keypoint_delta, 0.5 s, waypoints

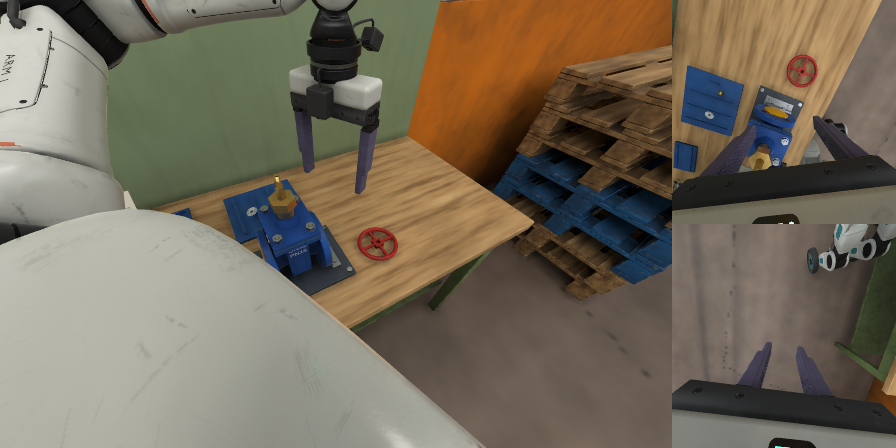R 650 197 -219, 0 100 0, -44 0 90, 45. L -5 261 355, -1 100 -1, 84 1 -54, 107. Base. Head 40 49. Camera 1325, 0 75 66, 100 0 0

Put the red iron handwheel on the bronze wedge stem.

R500500500500500500500500500 L575603524509499489494500513
